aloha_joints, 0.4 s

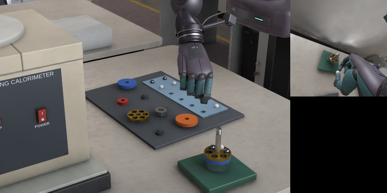R joints -48 49 -33 105 -83 -46 58, 476 273 139, 0 0 -100, 34 94 0, 2, tips 18 34 107, 18 57 108, 7 45 63, -10 42 56, -22 42 51. Torso joints 727. Base. Camera 1063 1105 631, -42 -80 -43, -88 47 -1
[-0.842, 0.857, -0.580, 1.838, -1.455, -0.805, 1.013, 0.02, 0.018, 0.034, 0.107, 0.018, 0.057, 0.108, 0.007, 0.045, 0.063, -0.010, 0.042, 0.056, -0.022, 0.042, 0.051, 0.727, 0.000, 0.000, 0.000]

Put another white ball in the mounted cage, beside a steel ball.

[-0.841, 1.056, -0.547, 1.443, -1.628, -0.901, 1.183, 0.00, 0.018, 0.041, 0.103, 0.019, 0.051, 0.105, 0.007, 0.045, 0.062, -0.010, 0.042, 0.056, -0.021, 0.042, 0.051, 0.727, 0.000, 0.000, 0.000]
